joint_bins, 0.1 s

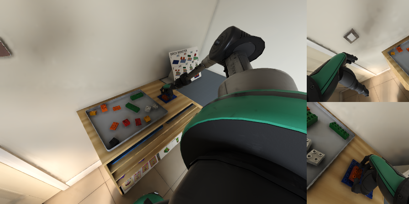R joints -48 123 -14 71 42 23 85, 468 -607 21, 1 1 -100, 100 -3 1, 20, tips 16 23 107, 17 70 108, 6 45 63, -10 42 56, -22 41 51. L joints 102 30 -59 102 66 -109 60, 494 72 410, 0 1 -100, -100 0 0, 96, tips 15 12 123, 21 -106 124, 4 -106 125, -13 -107 122, -28 -104 102. Torso joints 260. Base. Head -45 37. Camera 108 -62 522, 50 -57 -66, -71 -70 8

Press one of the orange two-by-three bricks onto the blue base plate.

128 128 128 128 128 128 128 62 128 127 128 128 129 128 128 128 128 128 128 128 128 128 128 128 128 128 128 128 128 128 255 128 128 128 128 128 128 128 128 128 128 128 128 128 128 128 128 128 128 128 128 128
